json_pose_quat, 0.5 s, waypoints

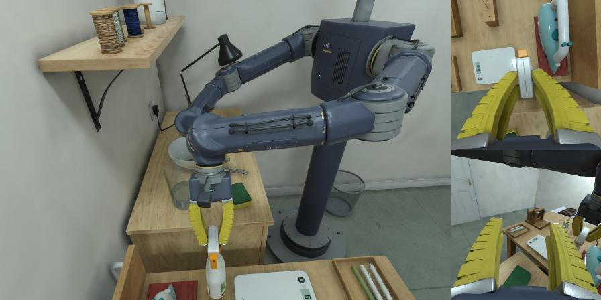R 621 194 228, -43 90 0, 90 43 0, 83. L 788 410 151, 15 40 -91, 94 -34 0, 21. Camera 884 729 625, -31 -77 -56, -92 39 -2
{"right": {"position": [0.621, 0.194, 0.228], "rotation": [0.596, -0.379, -0.599, -0.378], "gripper": 0.083}, "left": {"position": [0.788, 0.410, 0.151], "rotation": [0.123, -0.799, -0.561, -0.179], "gripper": 0.021}}

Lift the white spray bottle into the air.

{"right": {"gripper": 0.082}, "left": {"position": [0.753, 0.384, 0.257], "rotation": [0.117, -0.823, -0.525, -0.183], "gripper": 0.004}}
